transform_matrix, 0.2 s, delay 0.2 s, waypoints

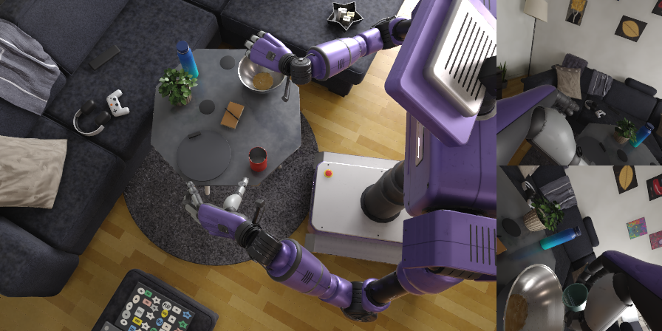R 676 -523 668, 12 -59 -80, 93 -22 30, 60, tips 27 38 217, 37 124 220, 7 125 219, -21 118 213, -48 122 191. L 737 180 882, 19 -79 -58, -97 -25 2, 168, tips 26 18 216, 37 -182 218, 7 -183 219, -22 -184 213, -49 -181 180. Camera 496 531 2266, 10 -30 -95, -99 -16 -5
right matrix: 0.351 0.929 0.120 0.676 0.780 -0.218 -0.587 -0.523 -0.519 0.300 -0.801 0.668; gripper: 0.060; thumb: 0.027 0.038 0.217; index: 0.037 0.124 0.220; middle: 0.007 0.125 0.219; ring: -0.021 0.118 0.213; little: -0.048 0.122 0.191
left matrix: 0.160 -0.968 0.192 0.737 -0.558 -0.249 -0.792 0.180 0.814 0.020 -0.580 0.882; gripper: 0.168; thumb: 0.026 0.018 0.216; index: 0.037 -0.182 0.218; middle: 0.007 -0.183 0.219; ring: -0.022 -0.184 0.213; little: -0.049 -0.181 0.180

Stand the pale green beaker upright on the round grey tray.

right matrix: 0.351 0.922 0.165 0.703 0.897 -0.280 -0.342 -0.462 -0.268 0.268 -0.925 0.684; gripper: 0.045; thumb: 0.028 0.052 0.215; index: 0.036 0.115 0.218; middle: 0.007 0.120 0.218
left matrix: 0.160 -0.968 0.193 0.738 -0.559 -0.250 -0.791 0.180 0.814 0.019 -0.581 0.882
